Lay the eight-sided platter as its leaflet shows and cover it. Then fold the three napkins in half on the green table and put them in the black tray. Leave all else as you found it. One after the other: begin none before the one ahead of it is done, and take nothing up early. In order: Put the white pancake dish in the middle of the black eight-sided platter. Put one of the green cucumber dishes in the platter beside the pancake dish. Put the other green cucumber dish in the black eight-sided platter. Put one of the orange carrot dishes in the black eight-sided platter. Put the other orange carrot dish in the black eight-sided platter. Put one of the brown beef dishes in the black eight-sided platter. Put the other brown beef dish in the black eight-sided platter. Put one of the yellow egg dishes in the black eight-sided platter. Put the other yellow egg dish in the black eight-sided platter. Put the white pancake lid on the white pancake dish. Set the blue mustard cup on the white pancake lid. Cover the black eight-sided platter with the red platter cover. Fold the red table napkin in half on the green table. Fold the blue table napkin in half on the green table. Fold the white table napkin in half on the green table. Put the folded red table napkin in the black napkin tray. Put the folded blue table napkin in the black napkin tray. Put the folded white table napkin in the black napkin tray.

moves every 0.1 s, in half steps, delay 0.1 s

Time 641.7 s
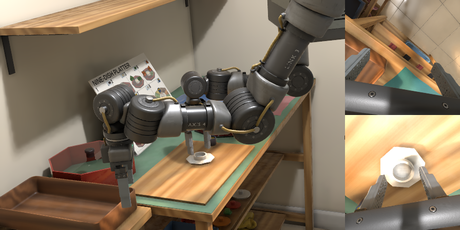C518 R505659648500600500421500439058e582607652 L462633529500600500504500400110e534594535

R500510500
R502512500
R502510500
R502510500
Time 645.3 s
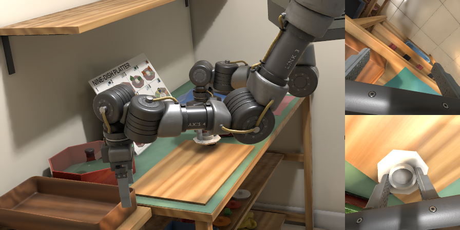C518 R513655669499600499414499448044e587607648 L462633529500600500504500400110e534594535

R531498588502514500500
R531500586500514500500
R531500588502514500500
R529498589502514500500
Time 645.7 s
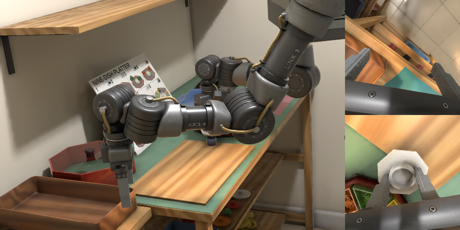C518 R519655687499600499410499457044e586607646 L462633529500600500504500400110e534594535

R529498589502514500500
R531500588500514500500
R531500588500514498500
R529498589500512500500
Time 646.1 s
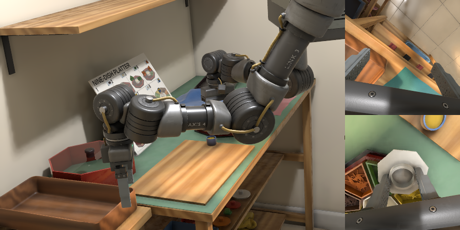C518 R526655705499600500406499466044e580607649 L462633529500600500504500400110e534594535

R529498587502512500500
R530500582502512500500
R527500575502512500500
R521502558500510500500
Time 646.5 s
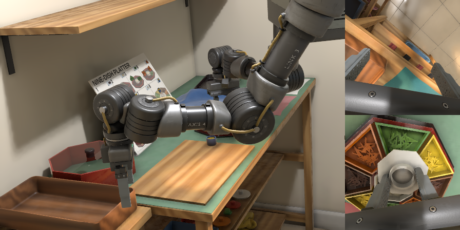C518 R532655723499600500403499474044e574607656 L462633529500600500504500400110e534594535

R514504542500508500500
R507504521
R505502509
hold
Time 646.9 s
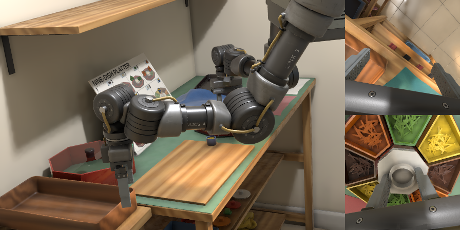C518 R534656730499600500402499479044e572607662 L462633529500600500504500400110e534594535

hold
hold
hold
R500502500
hold
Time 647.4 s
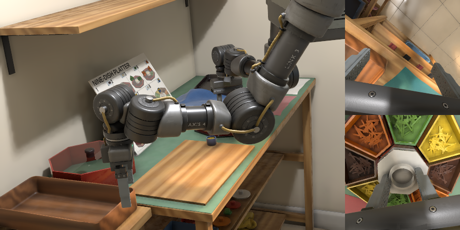C518 R534656730499600500402499479044e572607662 L462633529500600500504500400110e534594535

R502504500
R502504498
R500506498
R500506500
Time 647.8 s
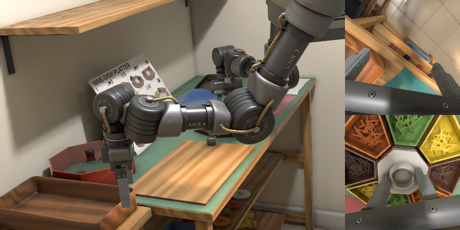C518 R535657730499600500402499479044e572607662 L462633529500600500504500400110e534594535

R500506500
R500506500
R500506500
R500506500
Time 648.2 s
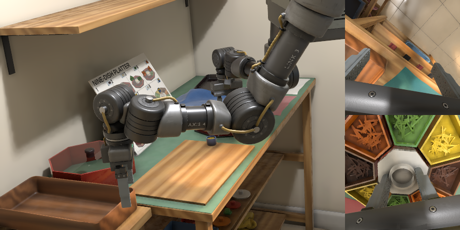C518 R535659730499600500402499479044e572607662 L462633529500600500504500400110e534594535

R500498500
hold
hold
R500500500
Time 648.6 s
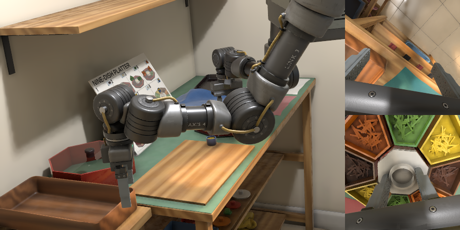C518 R534659730499600500402499479044e572607662 L462633529500600500504500400110e534594535

hold
hold
R500500500
R500504500
R500506500
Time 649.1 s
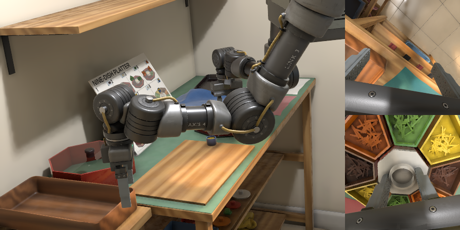C518 R534659730499600500402499479044e572607662 L462633529500600500504500400110e534594535

R502506500500500500500
hold
hold
hold
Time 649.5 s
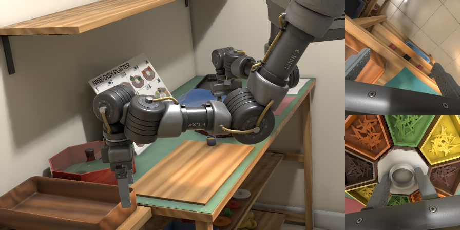C518 R534659730500600500402500479044e572607662 L462633529500600500504500400110e534594535

hold
hold
hold
R500506500500500500512
R500504500
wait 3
